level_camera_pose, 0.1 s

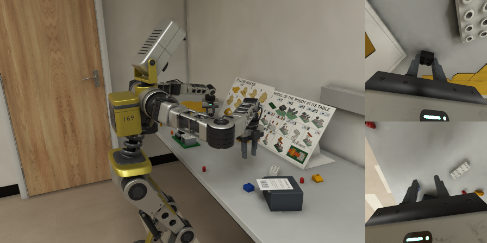R 255 532 1138, 0 100 0, 86 0 51, 40. L 170 620 2011, 3 91 41, -100 0 7, 30. Base. Camera 644, -1 32 95, 100 4 0
R564633534500600500586500551040 L543655753503591541400500507030 B500500500

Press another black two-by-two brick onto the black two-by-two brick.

L543646753500591541400500499020
